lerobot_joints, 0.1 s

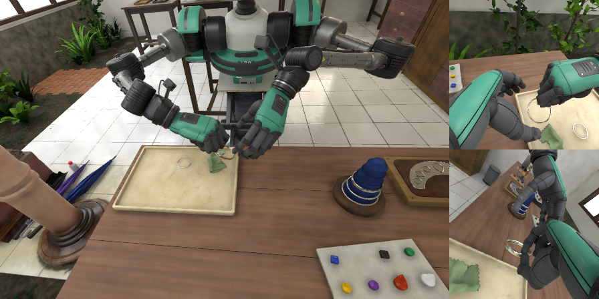R joints 94 42 -73 84 121 -63 -52, 579 -59 136, 4 27 -96, 8 96 28, 0, tips 16 39 106, 20 51 108, 7 45 66, -10 42 58, -21 41 53. L joints 94 46 -71 110 69 -56 83, 571 2 179, -3 -66 -75, -100 -1 5, 79, tips 15 0 124, 21 -94 125, 4 -94 125, -13 -95 121, -28 -93 107. Torso joints 162. Base. Camera 951 39 515, -70 -14 -70, -11 99 -9
{"right_j1.pos": 94.1, "right_j2.pos": 42.3, "right_j3.pos": -72.7, "right_j4.pos": 83.5, "right_j5.pos": 120.9, "right_j6.pos": -63.1, "right_j7.pos": -52.0, "right_grip.pos": 0, "right_thumb_x.pos": 16.3, "right_thumb_y.pos": 39.3, "right_thumb_z.pos": 106.1, "right_index_x.pos": 19.9, "right_index_y.pos": 51.4, "right_index_z.pos": 107.8, "right_middle_x.pos": 6.7, "right_middle_y.pos": 44.6, "right_middle_z.pos": 65.9, "right_ring_x.pos": -9.9, "right_ring_y.pos": 41.8, "right_ring_z.pos": 58.2, "right_little_x.pos": -21.3, "right_little_y.pos": 40.7, "right_little_z.pos": 52.6, "left_j1.pos": 94.1, "left_j2.pos": 45.6, "left_j3.pos": -71.0, "left_j4.pos": 109.6, "left_j5.pos": 68.7, "left_j6.pos": -56.3, "left_j7.pos": 82.5, "left_grip.pos": 82, "left_thumb_x.pos": 14.7, "left_thumb_y.pos": 0.2, "left_thumb_z.pos": 124.4, "left_index_x.pos": 21.1, "left_index_y.pos": -93.9, "left_index_z.pos": 125.1, "left_middle_x.pos": 3.5, "left_middle_y.pos": -94.0, "left_middle_z.pos": 125.2, "left_ring_x.pos": -12.6, "left_ring_y.pos": -94.6, "left_ring_z.pos": 121.5, "left_little_x.pos": -27.7, "left_little_y.pos": -93.4, "left_little_z.pos": 107.4, "t1.pos": 162.3, "forward.pos": 0.0, "left.pos": 0.0, "turn_left.pos": 0.0}

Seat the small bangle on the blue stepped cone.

{"right_j1.pos": 91.1, "right_j2.pos": 41.8, "right_j3.pos": -70.1, "right_j4.pos": 80.5, "right_j5.pos": 125.8, "right_j6.pos": -64.1, "right_j7.pos": -54.7, "right_grip.pos": 0, "right_thumb_x.pos": 18.2, "right_thumb_y.pos": 42.3, "right_thumb_z.pos": 105.0, "right_index_x.pos": 20.2, "right_index_y.pos": 47.6, "right_index_z.pos": 105.3, "right_middle_x.pos": 6.7, "right_middle_y.pos": 44.6, "right_middle_z.pos": 66.0, "right_ring_x.pos": -10.0, "right_ring_y.pos": 41.8, "right_ring_z.pos": 58.2, "right_little_x.pos": -20.8, "right_little_y.pos": 40.7, "right_little_z.pos": 52.7, "left_j1.pos": 92.1, "left_j2.pos": 46.8, "left_j3.pos": -70.5, "left_j4.pos": 109.8, "left_j5.pos": 68.7, "left_j6.pos": -53.1, "left_j7.pos": 82.4, "left_grip.pos": 83, "left_thumb_x.pos": 14.9, "left_thumb_y.pos": -0.1, "left_thumb_z.pos": 124.0, "left_index_x.pos": 21.0, "left_index_y.pos": -94.0, "left_index_z.pos": 125.1, "left_middle_x.pos": 3.5, "left_middle_y.pos": -93.8, "left_middle_z.pos": 125.1, "left_ring_x.pos": -12.7, "left_ring_y.pos": -94.5, "left_ring_z.pos": 121.3, "left_little_x.pos": -27.6, "left_little_y.pos": -93.4, "left_little_z.pos": 107.4, "t1.pos": 162.3, "forward.pos": 0.0, "left.pos": 0.0, "turn_left.pos": 0.0}
